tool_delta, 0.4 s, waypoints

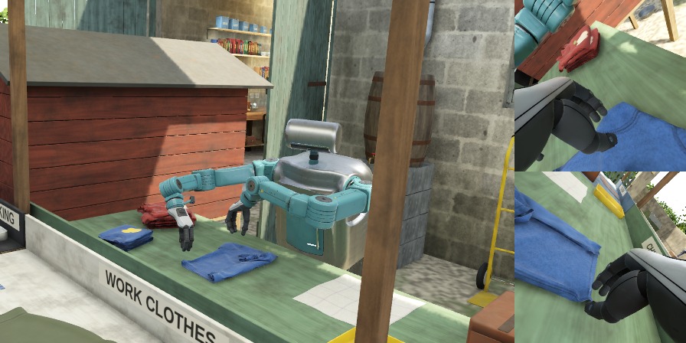R -216 656 1762, 4 100 -8, 48 -8 -87, 21, tips 15 29 124, 21 65 125, 4 65 125. L -31 629 1891, 3 100 -2, 74 -4 -67, 31, tips 15 -24 124, 21 -70 125, 4 -70 125. Base. Camera 718, 1 20 98, 100 -6 0

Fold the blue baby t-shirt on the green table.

R503514520501500502501t500500500i500501500m500501500 L506451521498499504499t500500500i500500500m500500500 B500500500
